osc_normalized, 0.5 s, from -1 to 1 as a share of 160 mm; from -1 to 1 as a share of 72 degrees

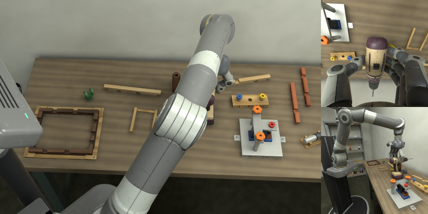R 616 177 180, -2 -1 -100, -70 71 1, 46, tips 0 -32 174, 30 37 177, 0 37 177, -30 36 178. Base. Camera -69 -349 1282, 38 43 -82, 74 -67 -1

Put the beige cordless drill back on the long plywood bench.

[0.003, 0.002, -0.022, 0.000, 0.000, 0.000, -0.12, 0.000, -0.307, 0.065, 0.000, 0.185, 0.019, 0.000, 0.185, 0.021, 0.000, 0.192, 0.022, 0.000, 0.000, 0.000]
